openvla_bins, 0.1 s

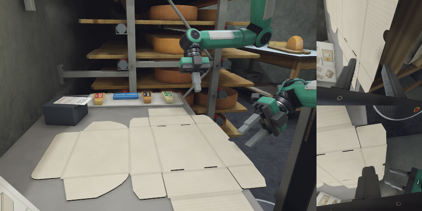R 149 -65 791, 9 96 -27, 98 -4 18, 0. L 255 91 605, -77 61 -17, 53 77 37, 46. Base. Camera 337, 1 -93 -36

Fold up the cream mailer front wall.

129 128 128 127 129 128 1 128 129 128 128 128 128 106 128 128 128
